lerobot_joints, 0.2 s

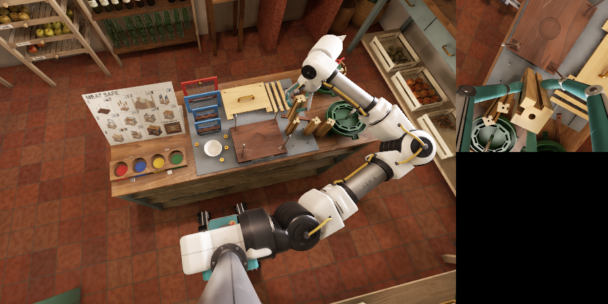R joints 118 73 -101 112 103 -101 39, 491 -419 293, -1 0 -100, 100 0 -1, 32, tips 0 -20 198, 21 11 199, -21 11 199. Torso joints 371. Base. Camera 53 -23 1070, 35 -7 -93, -21 -98 -1
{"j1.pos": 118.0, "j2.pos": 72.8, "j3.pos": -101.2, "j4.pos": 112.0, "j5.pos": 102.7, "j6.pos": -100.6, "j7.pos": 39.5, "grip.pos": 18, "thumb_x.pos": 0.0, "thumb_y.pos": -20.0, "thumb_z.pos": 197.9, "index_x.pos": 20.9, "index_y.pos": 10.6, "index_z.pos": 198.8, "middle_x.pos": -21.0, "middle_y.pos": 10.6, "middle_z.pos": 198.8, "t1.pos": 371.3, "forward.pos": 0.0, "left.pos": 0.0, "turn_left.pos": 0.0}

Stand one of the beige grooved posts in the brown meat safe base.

{"j1.pos": 118.1, "j2.pos": 63.3, "j3.pos": -101.1, "j4.pos": 102.8, "j5.pos": 104.3, "j6.pos": -99.8, "j7.pos": 39.3, "grip.pos": 10, "thumb_x.pos": 0.0, "thumb_y.pos": -12.3, "thumb_z.pos": 195.6, "index_x.pos": 6.0, "index_y.pos": 3.7, "index_z.pos": 193.9, "middle_x.pos": -5.2, "middle_y.pos": 4.0, "middle_z.pos": 193.9, "t1.pos": 370.3, "forward.pos": 0.1, "left.pos": -0.1, "turn_left.pos": 0.0}
